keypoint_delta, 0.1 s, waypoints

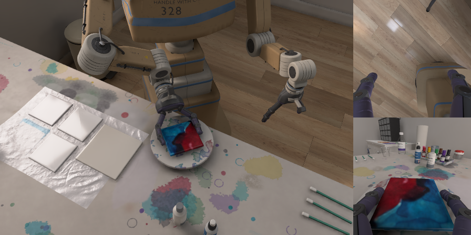R 13 805 548, 32 23 -92, -94 0 -33, 104, tips 0 -60 146, 0 60 147. L 407 942 737, 0 100 0, -96 0 -28, 126, tips 0 75 146, 0 -74 147. Camera 1588, 0 79 61, 100 0 0

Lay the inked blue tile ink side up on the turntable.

R501512501483500492512500505t500507501i500489501 L500499500
